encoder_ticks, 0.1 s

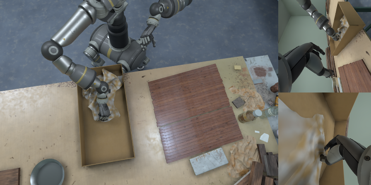R joints 87 96 -116 107 7 -55 61, 404 -628 13, -16 -67 -73, 97 -24 1, 3, tips 13 29 101, 13 53 103, 5 37 59, -8 34 53, -18 33 48. L joints 72 18 -72 132 32 -55 -14, 424 -173 226, 65 -43 -62, 36 90 -24, 39, tips 13 -4 104, 13 -74 105, 5 -37 62, -8 -34 55, -18 -33 50. Torso joints 236. Camera 705 -681 1123, -18 27 -95, 81 58 1
3041,3137,723,3261,2128,1425,2738,3,13,29,101,13,53,103,5,37,59,-8,34,53,-18,33,48,2867,2254,1227,3544,2417,1419,1884,39,13,-4,104,13,-74,105,5,-37,62,-8,-34,55,-18,-33,50,236

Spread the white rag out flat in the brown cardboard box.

3040,3136,720,3259,2129,1429,2740,0,17,54,90,18,26,90,5,37,56,-8,34,51,-17,34,46,2868,2252,1227,3544,2417,1418,1884,39,13,-3,104,13,-74,105,5,-37,62,-8,-34,55,-18,-33,49,236
